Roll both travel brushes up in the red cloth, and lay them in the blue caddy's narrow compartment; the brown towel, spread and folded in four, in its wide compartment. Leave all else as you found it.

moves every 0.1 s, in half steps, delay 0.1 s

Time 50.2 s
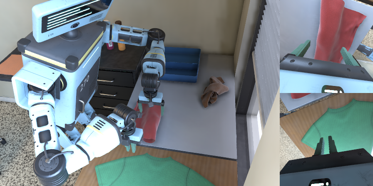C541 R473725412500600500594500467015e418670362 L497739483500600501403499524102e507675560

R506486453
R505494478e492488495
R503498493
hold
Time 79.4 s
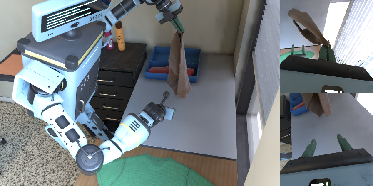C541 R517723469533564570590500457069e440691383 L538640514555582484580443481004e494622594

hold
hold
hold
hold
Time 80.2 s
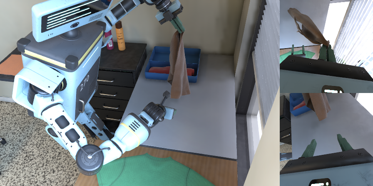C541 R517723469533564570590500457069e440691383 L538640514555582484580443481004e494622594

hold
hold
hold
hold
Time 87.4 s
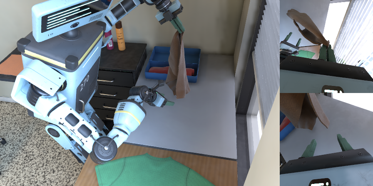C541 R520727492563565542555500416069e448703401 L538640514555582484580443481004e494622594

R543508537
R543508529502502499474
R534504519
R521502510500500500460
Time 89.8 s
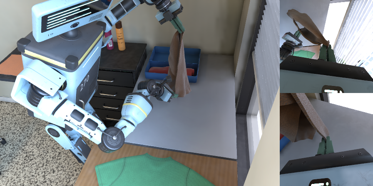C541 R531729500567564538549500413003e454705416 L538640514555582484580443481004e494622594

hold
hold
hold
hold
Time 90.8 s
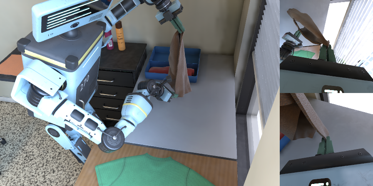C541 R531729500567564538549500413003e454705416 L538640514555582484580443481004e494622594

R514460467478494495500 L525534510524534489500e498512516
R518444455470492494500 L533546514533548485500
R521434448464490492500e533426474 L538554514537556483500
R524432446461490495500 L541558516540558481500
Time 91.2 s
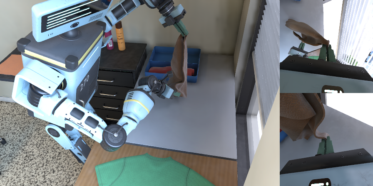C541 R534721493568567530552485416003e458697412 L543647516558580484567442453004e494625597

R527432442459490496500 L544556519543560482500
R526434438459488496500 L544554519543560482500
R528438434459488496500 L548550519545560481500
R531442430460488497500 L552546521545558481500e499520513
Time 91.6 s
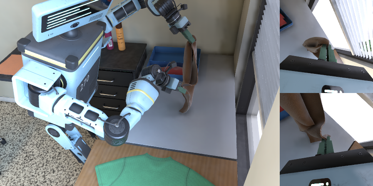C541 R539706481569571516558460429003e464681407 L552659520561577483530457415004e495632601

R533446426461490499500 L555544522545558481500e498514511
R534448423461490499500 L556542523546558479500e498514511
R534452423460488500500 L556544523548556478500
R535446425460488500500 L555538522546556479500
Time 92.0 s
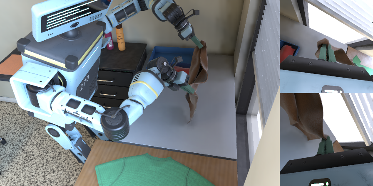C541 R546694465569573500563441449003e465667403 L564669524564574482485489402004e495636604

R532450432461488502500 L553538523545552481500
R528456437463490502500 L547536522543546482500
R521466451472494501500 L534528516533536485500
R514478467484496501500 L523516509522524490500
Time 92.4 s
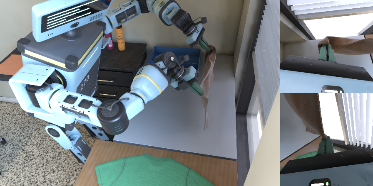C541 R553683449568572485567431474003e465656402 L576678529567571481450525417004e496640604

R506488484491498501500 L510508505511512495500
L504502502
R500500500
hold
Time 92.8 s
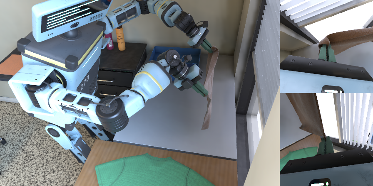C541 R555679445568571481568429481003e465653402 L579680530569570481443536426004e496641604

hold
hold
R499500498 L499500503
R498500494 L502500506e497492502
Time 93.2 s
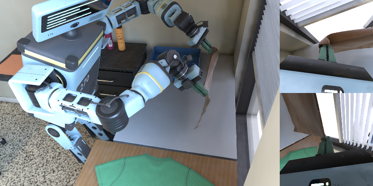C541 R555680445568571481568429481003e465653402 L579680530568570481443535426004e496641604

R498500489 L504500509
R497500488 L503498512
R495502489500498500500 L502502511
R496498491 L502500511
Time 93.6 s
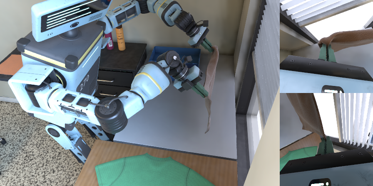C541 R554680443568571481568429480003e464653400 L579680532568570481443535426004e495640605

R498498489 L503500512
R497500488 L503500512
R497502488 L503500512
R501500502 L499500498
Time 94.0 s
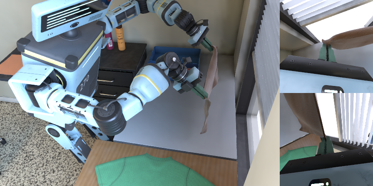C541 R554679441568571482568429481003e463654398 L580680534568570480442535426004e494641606

hold
hold
L501500502
hold
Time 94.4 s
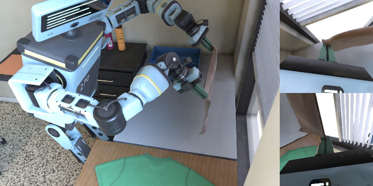C541 R554679441568571481568429481003e463654399 L580680534568570480443535426004e494641606

hold
hold
hold
hold
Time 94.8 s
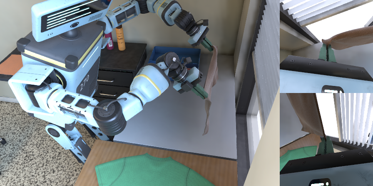C541 R554679441568571481568429481003e463654399 L580680534568570481443535426004e494641606

hold
hold
hold
R497502499 L498502501
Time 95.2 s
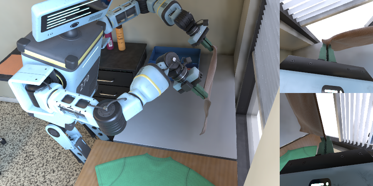C541 R554679441568571481568429481003e463654399 L580680534568570481443535426004e494641606

R486512504501500504500 L488512503501500504500
R471526507503500508500 L471524507504500509500
R449546514504500514500 L447544513505500516500
R432564520504500521500 L428562518507500522500
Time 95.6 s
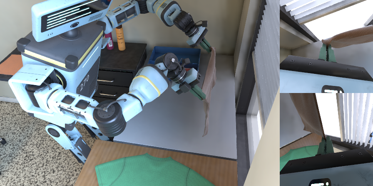C541 R551682442566573482570432480003e463655398 L577683535566573481441534427004e494641607

R422578522506500527500 L420576521507500526500
R417582523507500529500 L417582523507500526500e483510525
R417586523509500528500 L415586524509500528500
R419588522507500526500e489536490 L417584523509500528500
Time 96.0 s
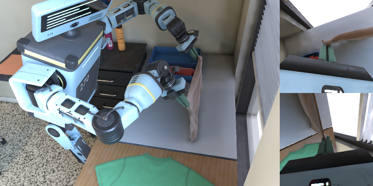C541 R535698447552584486581446477003e460662395 L560698539553584485436527428004e490644613

R419588522507500529500 L417588523507500529500
R419588522507500529500 L417588523507500529500
R419588522507500529500 L417588523507500529500
R419588522507500529500 L419586522509500528500
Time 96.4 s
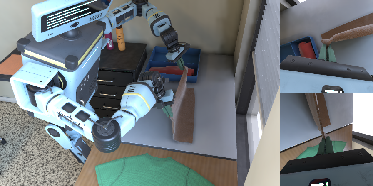C541 R517717452534594491590465475003e458671393 L542717544534594490432518429004e488649616

R420586521509500528500 L419586522509500528500e499522503
R419588522507500526500 L417586523509500528500e500522500
R422584522506500524500 L419582522507500526500e500524500
R422578522506500524500 L422576522505500523500e498526501
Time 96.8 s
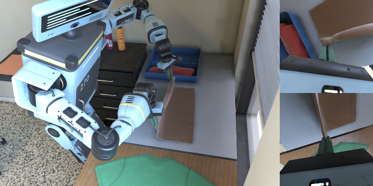C541 R499737457514599496595485473003e454682393 L524736549514599496429508430004e488655617

R425570520505500518500 L424568523505500518500e493526507
R432556520504500509500 L430552521502500511500e488522510
R438546519503500505500 L437538517502500506500
R443540515 L443532515
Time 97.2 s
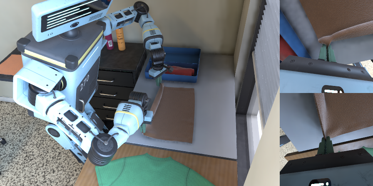C541 R483752462502600499596498473003e450691393 L508751554501600500429501430004e486660619

R459524510 L460520512
R471516507500500500521 L472514509498500501520
R486510504 L485506503
L496502501500500500500
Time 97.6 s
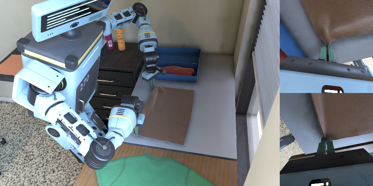C541 R473758464501600500596499473013e446696393 L499756556500600500429500430009e483663622

hold
hold
hold
hold
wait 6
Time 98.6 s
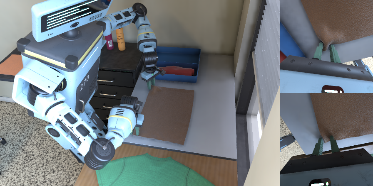C541 R473759464501600500596499473024e446697393 L498756556500600500429500430024e483663622

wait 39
R493494500 L494494502
R487484502 L488482503
R488460503e509480496 L488460503500502500500
R496442501 L497444502500506500500
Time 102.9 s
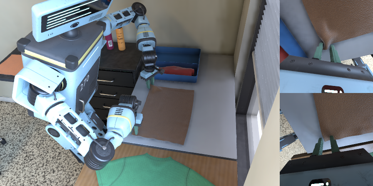C541 R471756465501600500596499473024e446696393 L496754557500600500428500430024e482662623

R523442492 L526444493500518500500
R556456483499500503506 L557456485500530500506
R589474475 L589476475500542500500e540478462
R608490472 L610496471500550500500e553482446
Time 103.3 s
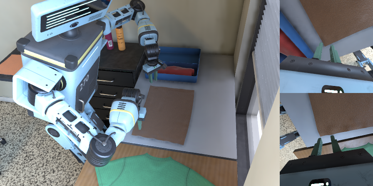C541 R479745462500600500596500473030e450690392 L504743555500600500418500443030e481658624

R618498469 L620504468500556500500e557492437
R618500469 L620504468500556500500e553500435
R621496469 L618502469499556498500e548502431
R618498469 L618502469499556498500e546508425
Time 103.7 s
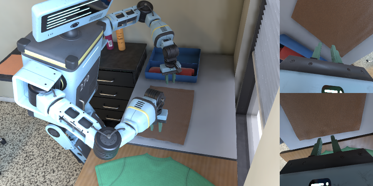C541 R504744455499600500596501473030e455685396 L530743548499600500402499481030e493656610

R612500470 L614504469499554498500e541514423
R601502472 L602506474500550500500e535520425
R578498480 L580502479499538498500e526516440
R549500487 L552502485499526498500
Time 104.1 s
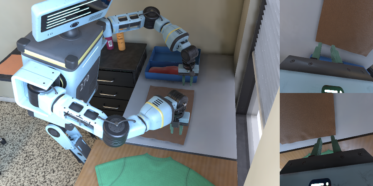C541 R527744449500600501596501473030e463681406 L553743541499600500402499519030e502659594

R523500495 L524502496501514497500
R508498497 L507498500
hold
hold
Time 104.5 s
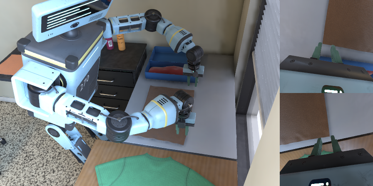C541 R532744448500600500596500473030e465680411 L558744540500600500404500528030e505660588

hold
hold
R500510500 L500510500
R500520500 L500520500
R501534497 L503534501
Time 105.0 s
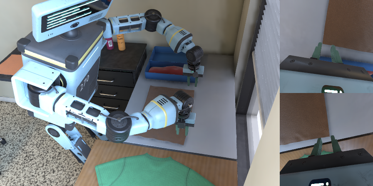C541 R532744447501600500596500473030e465680411 L558744540500600500404500528030e505661588

R504542495 L506542501
R501550494 L503546501
R502548496 L503540501
R502536496 L503530501
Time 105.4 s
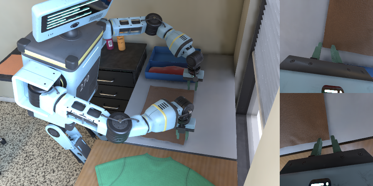C541 R532753447500600500596500473030e465684413 L559753540500600500404500528030e505666586

R501524497 L500518500
R499512498 L500506500
hold
hold
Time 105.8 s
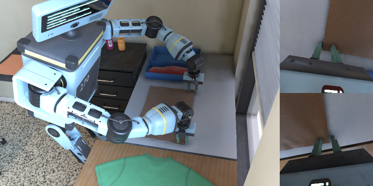C541 R532759446500600500596500473030e464687415 L559757540500600500404500528030e505669584

hold
R500502500 L500504500
R500504500 L500506500
R500506500 L500508500
L500508500
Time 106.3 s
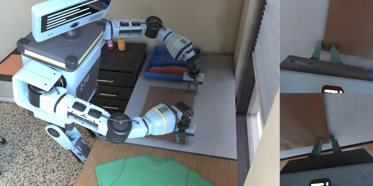C541 R532759446501600500596499473030e464687415 L559757540500600500404500528030e505669584

R500506500500502500470 L500508500500500500490
L500508500500500500490
R502504499500500500500 L500508500500500500490
R503506498 L500508500500500500490
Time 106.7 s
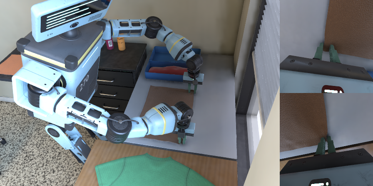C541 R532759446500600500596500472005e464687415 L559757540500600500404500528016e505669584

L503508501500500500493
L503508501500500500494
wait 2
L501506502
hold
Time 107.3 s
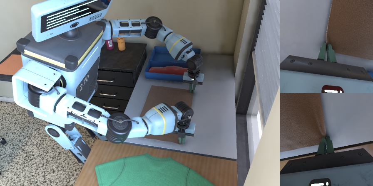C541 R532759446500600500596500472004e464687415 L559757540499600500404500528007e505669584

hold
L503508501
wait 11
R502508499
hold
hold
hold
hold
R502506499
hold
hold
R501508497
hold
hold
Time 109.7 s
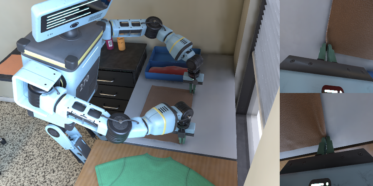C541 R532759446501600500596499472004e464687415 L559757540500600500404500528007e505669584

hold
hold
hold
hold
hold
hold
hold
L501510502
hold
L501508502
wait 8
R491494501 L491498504
R479478504 L478484507
R463454510 L463460512
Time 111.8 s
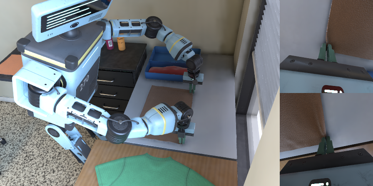C541 R531759446501600500596500472004e464687414 L558757540500600500404500528006e505669585

R447434513 L447440518
R432428516498500501500 L430434521
R422432520 L422438522e468454568
R415448524 L414452525e464462566
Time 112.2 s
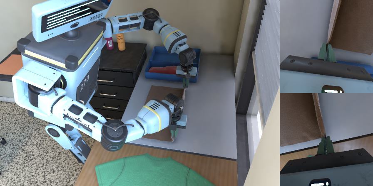C541 R521746449501600500596499472004e460684403 L547746544500600500404500528006e501661598

R411468525 L408468527e460476564
R405498526 L404496529
R406516528e479516478 L406516528
R409540526 L406540528
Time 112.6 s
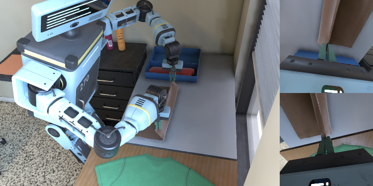C541 R502738455501600500596499472004e455684395 L528739549501600500404501528006e492655612

R417550523 L414548525501500502490
R424554523 L420552523
R432552520 L429548520e480516520
R442546517501500502500 L440540518e484510515
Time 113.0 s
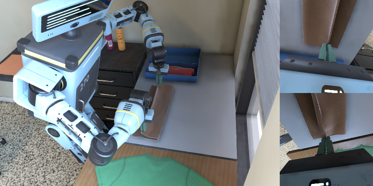C541 R483748461500600499596499472004e450691393 L509748555500600500404500528005e485660620

R454538513 L452530514
R468526509 L466520510
R478518507500500500516 L477514508500500500516
R488508503 L489506505
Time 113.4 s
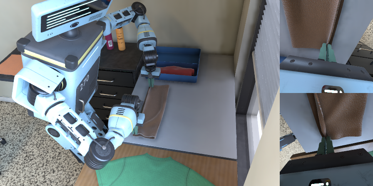C541 R473756464500600500596500472004e446696393 L498755558500600500404500528005e482662623

hold
hold
hold
hold
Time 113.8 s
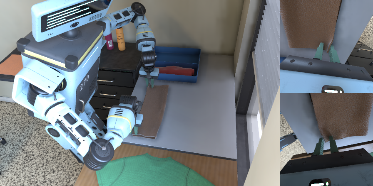C541 R471757464500600500596500472020e446697393 L496756558500600500404500528021e481663624

hold
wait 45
R494492502 L496492501
R489478502 L489480502
R488456496 L486458497500504500500
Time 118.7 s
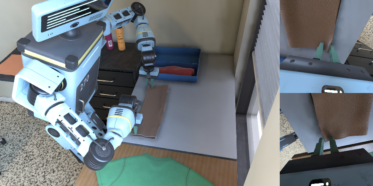C541 R471756464500600500596500472020e446697393 L496755558500600500404500528021e481662624

R486438483500500500540 L487442487500512500539
R495432456498500501540 L493446467500530500500
R502438427498500501540 L502460444500550500500e545480459
R511448402501500502540 L508478424501566502500
